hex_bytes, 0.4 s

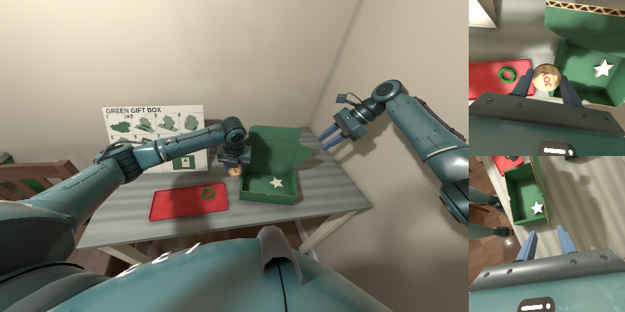R 321 365 432, -50 86 5, 12 1 99, 40. L 3 471 396, 3 99 13, 99 -2 -12, 53. Base. Head 12 45. Camera 1365, 0 71 71, 100 0 0

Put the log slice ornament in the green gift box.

800800800800800800A1F920C038DA8008008008A3800800800800800
